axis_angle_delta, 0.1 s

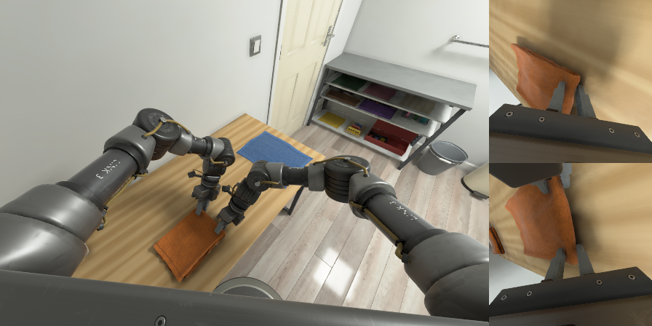R 360 119 24, -36 48 -80, 67 -47 -57, 23. L 426 212 23, -51 27 -82, 67 -47 -58, 22. Base. Head 5 50. Camera 126 6 706, 64 5 -77, 9 -100 0

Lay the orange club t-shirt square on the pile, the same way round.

right position: 0.1 -0.1 -0.2; rotation: -0.40 -0.91 -0.07 0.1; gripper: 2.1
left position: 0.1 -0.1 -0.1; gripper: 1.9
base: 0.0 0.0 0.0
head: 0.1 0.0
